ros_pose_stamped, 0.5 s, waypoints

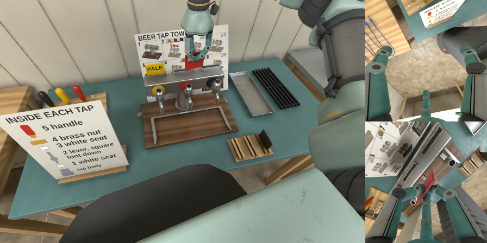R 564 -248 301, -1 0 -100, -100 -2 1, 0, tips 0 -11 147, 6 4 146, -5 4 146. L 364 367 562, 0 0 -100, 0 -100 0, 142, tips 0 82 147, 71 -41 147, -71 -41 147. Base. Head -21 54. Camera 94 -25 650, 54 -21 -81, -35 -94 0
right_pose: {position: {x: 0.5636, y: -0.2476, z: 0.3010}, orientation: {x: 0.713, y: -0.701, z: -0.003, w: 0.002}}
right_gripper: {position: 0.0005}
right_thumb: {thumb_x: 0.0000, thumb_y: -0.0110, thumb_z: 0.1467}
right_index: {index_x: 0.0055, index_y: 0.0042, index_z: 0.1459}
right_middle: {middle_x: -0.0052, middle_y: 0.0043, middle_z: 0.1461}
left_pose: {position: {x: 0.3641, y: 0.3668, z: 0.5620}, orientation: {x: 1.000, y: 0.000, z: -0.001, w: 0.000}}
left_gripper: {position: 0.1421}
left_thumb: {thumb_x: 0.0000, thumb_y: 0.0820, thumb_z: 0.1466}
left_index: {index_x: 0.0711, index_y: -0.0410, index_z: 0.1465}
left_middle: {middle_x: -0.0711, middle_y: -0.0410, middle_z: 0.1465}
base: {forward: 0.0000, left: 0.0000, turn_left: 0.000}
head: {pan: -0.360, tilt: 0.946}

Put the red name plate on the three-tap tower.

right_pose: {position: {x: 0.6153, y: -0.2263, z: 0.2804}, orientation: {x: 0.655, y: -0.756, z: 0.001, w: 0.002}}
right_gripper: {position: 0.0135}
right_thumb: {thumb_x: 0.0000, thumb_y: 0.0087, thumb_z: 0.1351}
right_index: {index_x: -0.0147, index_y: -0.0086, index_z: 0.1291}
right_middle: {middle_x: 0.0159, middle_y: -0.0096, middle_z: 0.1295}
left_pose: {position: {x: 0.3643, y: 0.3679, z: 0.5617}, orientation: {x: 1.000, y: 0.000, z: -0.001, w: 0.001}}
base: {forward: 0.0001, left: 0.0000, turn_left: 0.000}
head: {pan: -0.359, tilt: 0.945}
